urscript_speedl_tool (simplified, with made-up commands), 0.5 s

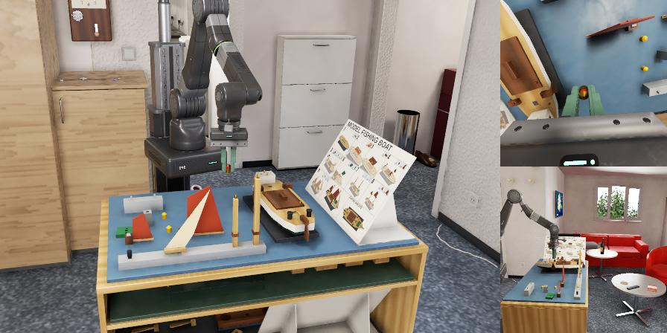R -55 521 1371, -1 100 0, -99 -1 -12, 14. Base. Camera 713, 1 35 94, 100 -3 0

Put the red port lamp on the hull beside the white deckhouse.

speedl(in_tool([-0.141, -0.190, 0.079, 0.01, 0.00, 0.10]), a=5)
rq_move(255)
set_base([0.000, 0.000, 0.000])
